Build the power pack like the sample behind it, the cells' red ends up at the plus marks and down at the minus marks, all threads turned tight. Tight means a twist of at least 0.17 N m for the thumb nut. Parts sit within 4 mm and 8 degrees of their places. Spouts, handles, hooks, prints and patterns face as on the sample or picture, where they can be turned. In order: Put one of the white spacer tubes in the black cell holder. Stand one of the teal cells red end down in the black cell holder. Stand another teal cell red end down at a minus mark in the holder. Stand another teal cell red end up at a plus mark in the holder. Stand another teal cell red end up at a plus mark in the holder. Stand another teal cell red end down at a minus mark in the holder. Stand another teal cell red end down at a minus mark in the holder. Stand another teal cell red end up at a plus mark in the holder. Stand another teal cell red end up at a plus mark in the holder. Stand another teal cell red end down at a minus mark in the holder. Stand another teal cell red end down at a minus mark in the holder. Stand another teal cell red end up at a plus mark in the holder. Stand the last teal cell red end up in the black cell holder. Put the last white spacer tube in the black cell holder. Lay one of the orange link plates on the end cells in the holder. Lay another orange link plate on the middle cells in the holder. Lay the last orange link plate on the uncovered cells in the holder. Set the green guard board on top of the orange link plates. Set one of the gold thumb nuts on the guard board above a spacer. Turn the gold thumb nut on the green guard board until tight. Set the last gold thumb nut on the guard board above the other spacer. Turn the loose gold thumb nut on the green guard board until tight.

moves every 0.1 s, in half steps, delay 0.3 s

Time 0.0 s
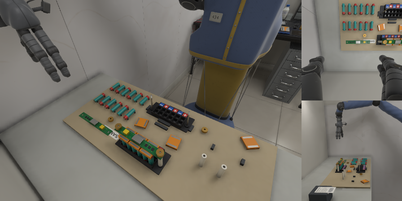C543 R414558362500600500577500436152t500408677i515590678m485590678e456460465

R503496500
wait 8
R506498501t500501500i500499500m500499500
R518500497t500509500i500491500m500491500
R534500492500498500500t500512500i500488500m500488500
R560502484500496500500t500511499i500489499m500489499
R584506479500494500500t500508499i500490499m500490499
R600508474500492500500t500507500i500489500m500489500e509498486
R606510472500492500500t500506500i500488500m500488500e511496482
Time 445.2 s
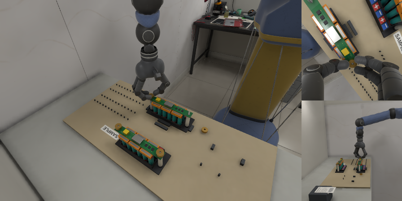C543 R495609379500600500405500470012t500482658i515516660m485517661e502498483

hold
Ri500496498
R504498502500498500500t500502499i500498499m500497498
R504498502500494500500t500499500i500501500m500501500e500492497
R504496502498482501500t500498500i500502500m500502500e502480499
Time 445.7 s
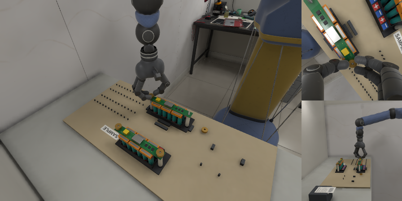C543 R495609379500600500405500470012t500482658i515515660m485517661e502498483

R507494502498468501500t500496500i500503500m500503500
R504494502500442500500t500495500i500504500m500504500
R502496503500416500500i500505500m500505499e500494497
R500498503500404500500m500503499
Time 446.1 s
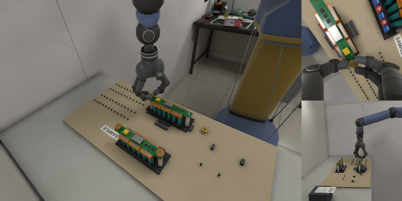C543 R495609379499600500408499461014t500481658i515517660m485518661e502496483

R500496503500404500500e501494494
R501496502500404500500t500499501
R500496500500404500500m500499500e501490494
R500496500500402500500
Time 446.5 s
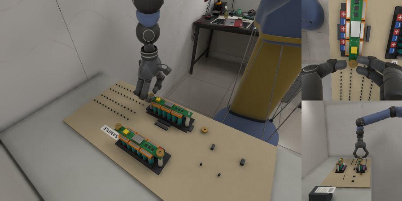C543 R495609380500600500448500415023t500477658i515522660m485523660e502494483

R500496500500402500500
R500496500498404501500e502488496
R500496500498404501500
R500494500500404500500
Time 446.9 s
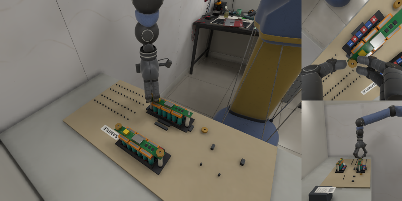C543 R494609380500600500527500404024t500476659i515522660m485522660e503492482

R502496499500406500500
R502498499500410500500
R502498499500408500500
R502496499500406500500
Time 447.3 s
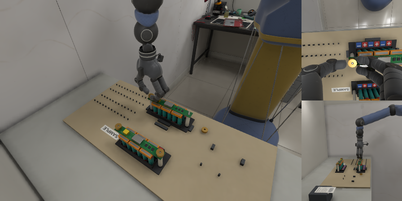C543 R494609379500600500579500438024t500476659i515522660m485522660e503489482

R504496499500404500500
R504496499498404501500e501490492
R504496499498404501500
R503494498500402500500e502488489
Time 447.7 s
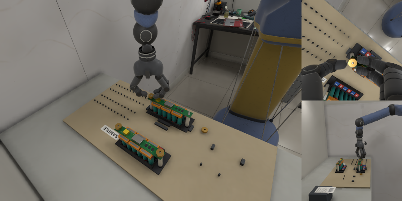C543 R494609379501600500600499504024t500476659i515522660m485522660e503489480

R504498499500402500500
R503496498498402501500e503486490
R506496501500404500500
R506494501500404500500
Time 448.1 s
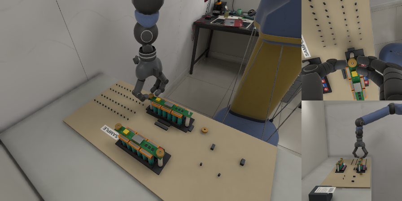C543 R494609378501600500572499570024t500476659i515522660m485522660e504486479

R504496499498404501500e502488493
R504496502498404501500
R504496502500404500500
R506496501500402500500e503486488
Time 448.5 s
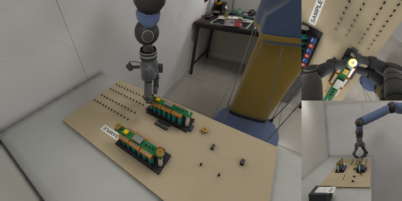C543 R495609378500600500507500600024t500476659i515522660m485522660e504483478

R506496501500402500500
R505496504500404500500
R504496505500404500500e504486492
R504496505500410500500
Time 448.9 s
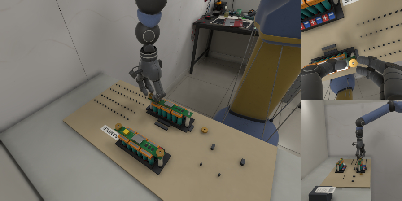C543 R495609378500600500438500578024t500476659i515522660m485522660e505479477

R504496502500446500500
R503496500500480500500
hold
hold
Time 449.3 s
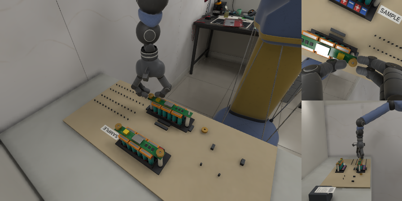C543 R495609379500600500402500521024t500476659i515522660m485522660e506475476

R503500500500504500500t500505500i500495500m500496500
Rm500495500e496516501
Rt500505500i500495500m500495500
Rt500504500i500495500m500495500
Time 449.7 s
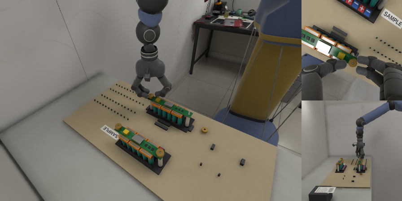C543 R495609379500600500402500519024t500476659i515522660m485522660e506475476

Ri500495500m500495500
R503498500500508500500t500503500i500500499m500500499
R502498499500540500500t500500498i500498498m500498498e494528502
R503498498500572500500t500502497i500496497m500496497
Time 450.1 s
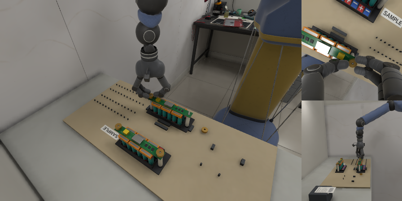C543 R495609379500600500402500520013t500482659i515517661m485517661e506476476

R502498499500590500500t500504497i500495498m500493497
R502498499500594500500e497516500
R503498498500594500500t500504498
R503498498501594502500
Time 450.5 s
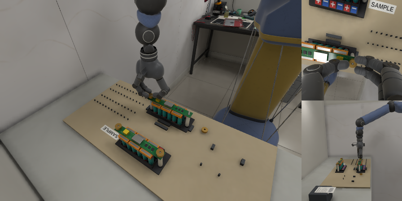C543 R495610378500600500416500554012t500482658i515516660m485518660e505480477

R502498499501596502500e496520498
R502498499500596500500
R502498499500596500500e497516500
R500498500500596500500
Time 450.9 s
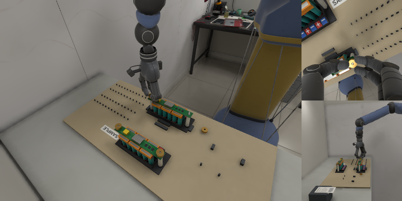C543 R494609378500600501472499596012t500482658i515516660m485517660e504483478

R502498499501594502500e498512501
R501498502501596502500
R503498500500594500500
R503498500500594500500e498512504
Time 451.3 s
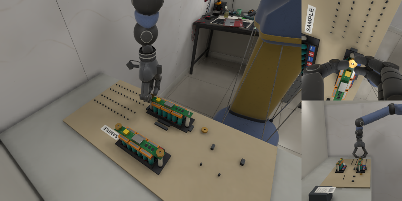C543 R494609378501600500543499590012t500482658i515516660m485517660e503486479

R501498502500592500500
R503498500500590500500e499504498
R501498502501590502500
R501498502501592502500e499508498
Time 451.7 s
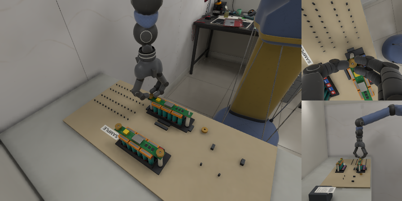C543 R494609379501600500595499532012t500482658i515516660m485517660e503490480

R501500502500594500500
R503500500500596500500e498514504
R504500502500588500500
R503498500500554500500
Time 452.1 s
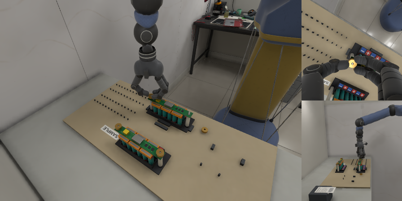C543 R494610379500600500596500473012t500482658i515516660m485517660e503490481

R500498500500520500500
Ri500498499m500492496
hold
R503496500
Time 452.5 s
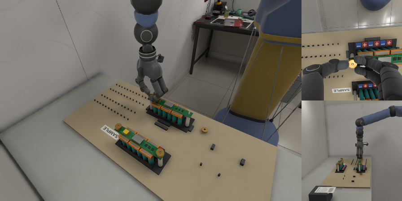C543 R494609379501600500571499430012t500482658i515514660m485518661e503492482

hold
hold
hold
R503496500
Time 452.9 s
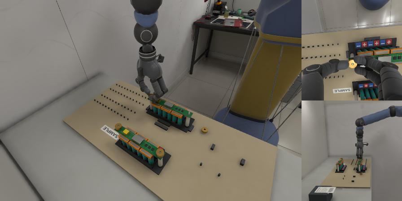C543 R494609379501600500570499429012t500482658i515514660m485518661e503493482

Rt500504499i500499499m500491495
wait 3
R502498499500498500500t500502500m500496498
R502498499500494500500t500499500i500501500m500501500
R500498500500484500500t500498500i500502500m500502500
R499496498500470500500t500497500i500503500m500503500
R500494497498444501500t500496500i500504500m500505500
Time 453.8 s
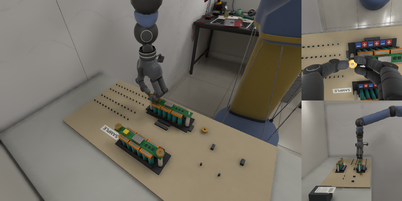C543 R494609379501600500571500430012t500482658i515514660m485518661e503492482

R500496497498418501500t500496500i500507500e501492494
R502496499500406500500i500507500m500502499
R503494498500406500500i500504500
R504496499500406500500i500501500e501490492
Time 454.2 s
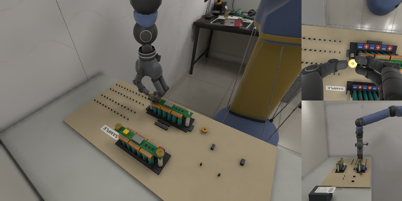C543 R493609379500600500590499457019t500478658i515518660m485522661e503491482

R503496500498408501500
R503496498498406501500
R504496499500402500500e502488489
R504496499500402500500
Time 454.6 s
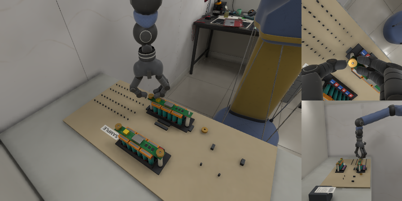C543 R494609379501600500598499518024t500476658i515523660m485523660e503489480

R504496499500402500500
R506496501500402500500e502490489
R506496501498402501500
R504498499498408501500e502488493
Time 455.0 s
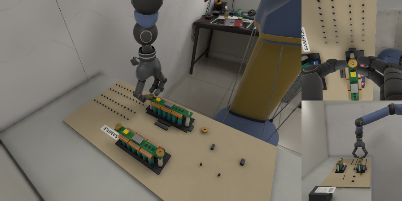C543 R494609378501600500562499579025t500476658i515523660m485523660e503487479

R504506502500432500500
R503510500500460500500e498512494
R503508500500482500500e497516500
hold
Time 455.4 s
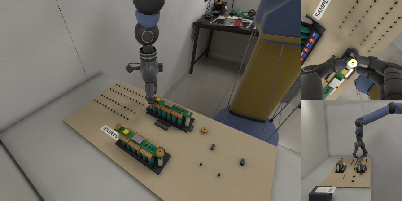C543 R494610378500600500494500600024t500476658i515523660m485523660e504484478

hold
hold
Rt500505500i500495500m500495500
hold
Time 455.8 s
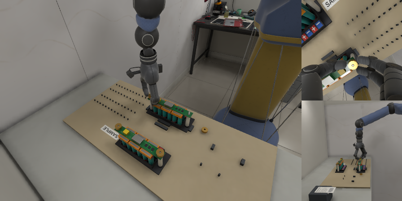C543 R494612378500600501475500597024t500476658i515523660m485523660e504485477

Ri500495500m500495500
Rt500503501i500495500m500495500
Rt500498500i500495500m500495500
Rt500500499i500499499m500498499
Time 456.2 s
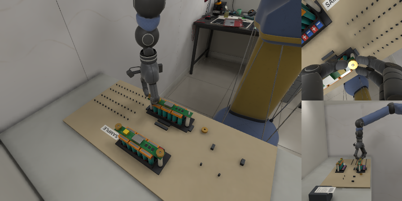C543 R494611378500600500475500597018t500479658i515520660m485520660e504485478

Rt500505496i500496497m500495497
Rt500511494i500493495m500493495
Rt500511494i500492495m500492495
Rt500511495i500491496m500490495
Rm500490496
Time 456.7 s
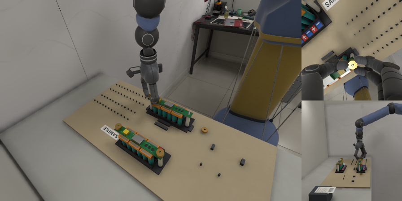C543 R494612378500600500475500597012t500481657i515516659m485516660e504485478

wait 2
R503496500500516500500i500491496
R501496502500534500500
R501496502500540500500
R503496500500540500500
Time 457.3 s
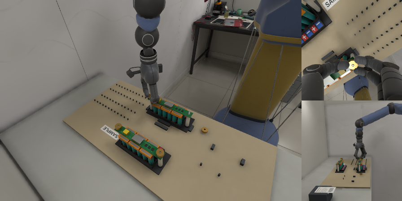C543 R494612378500600500475500597010t500483657i515515659m485516660e504485478

R503496500500540500500
R503496500500540500500
R501496502501540502500e499506498
R501496502501540502500
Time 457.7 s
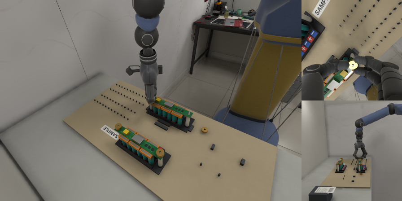C543 R494612378500600500502500600010t500482657i515515659m485516660e503487478

R503496500500540500500
R501496502500540500500
R501496502500530500500
R503496500500518500500e500498497
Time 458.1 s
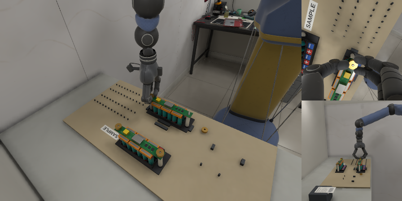C543 R494612378500600501535499594010t500482657i515515659m485516660e503488479

R503496500498514501500
R503496500498514501500i500493497m500488494
R503496500500496500500
hold
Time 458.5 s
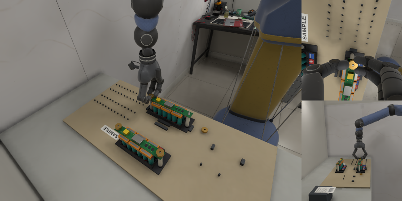C543 R494612378500600501552499586011t500482658i515514659m485517660e503488479

hold
hold
hold
Rt500506497i500496498m500492496
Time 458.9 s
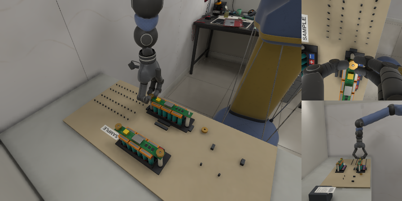C543 R494612378501600500551499586011t500482658i515514659m485518660e503488479

Rt500501500i500499500m500498500
Rt500499500i500501500m500501500
Rt500498500i500503500m500502500
Rt500497500i500504500m500503500
Rt500494501i500508500m500506500
Rt500493500i500511500m500508499
Rt500495500i500510500m500507499
Ri500505500m500503500
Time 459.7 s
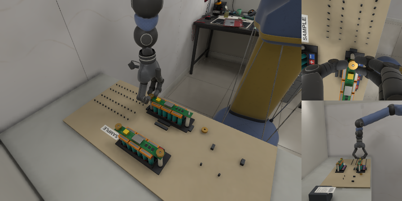C543 R494611378500600500551500586018t500479658i515517660m485521661e503488479

Ri500501500m500499500
R504492502i500498500
R504482502
R508470497
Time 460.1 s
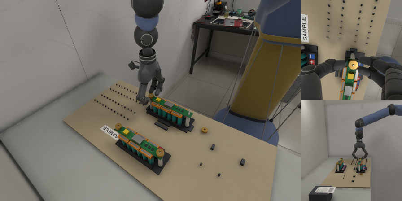C543 R494612378500600500551500586032t500473658i515527660m485528660e503488479

R522460489500496500500
R542462477500492500500
R566476462500488500500e505482456
R584492452501484502500
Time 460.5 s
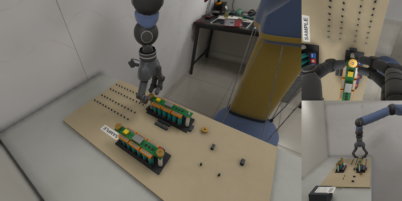C543 R495608378500600500551500586031t500473658i515526660m485526660e503487479

R592500446501482502500
R594504446502482499500
R594504446499482498500e511496430
R594502446499482498500e514490428
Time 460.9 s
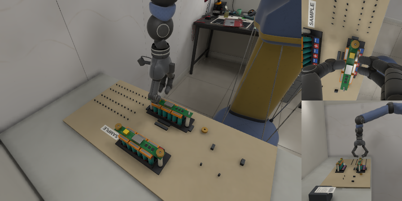C543 R507604370500600500544500590030t500473658i515525660m485526660e504483472

R596502445499482498500
R592506446499484498500
R582516453500486500500
R566528462500488500500
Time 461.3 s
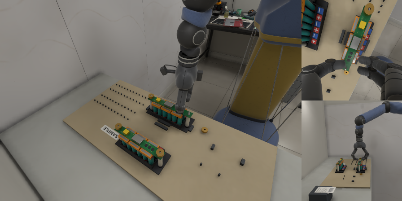C543 R527605358500600501531500595030t500473658i515525660m485526660e507481456

R542550477499492498500e510524456
R522564489497496500500
R507568500
R503560500
